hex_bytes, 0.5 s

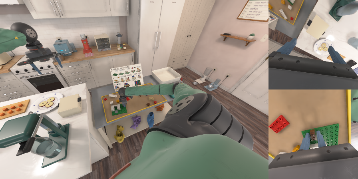R -108 815 608, 0 100 0, 24 0 -97, 24. L -561 316 534, 0 100 0, -71 0 -70, 110. Camera 849, 0 69 73, 100 0 0

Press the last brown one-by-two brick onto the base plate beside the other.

8397E36A77FB7FF872CE6801800800800800800000
